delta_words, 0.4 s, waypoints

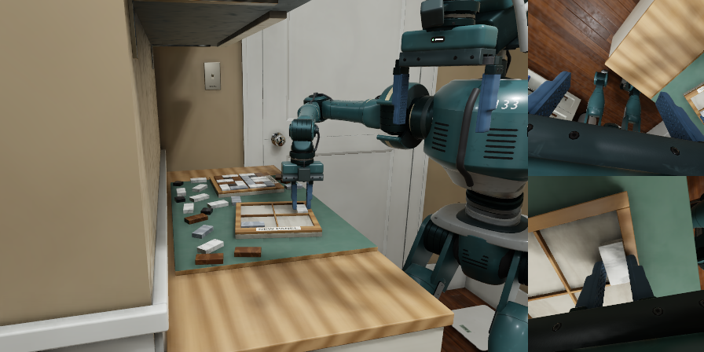R 103 352 1029, 0 100 -2, 100 0 5, 28. L 248 62 552, 0 100 0, -64 0 77, 110. Base. Camera 398, 0 25 97, 100 1 0

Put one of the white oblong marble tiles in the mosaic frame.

R right 0 open 35 L right 0 B500500500
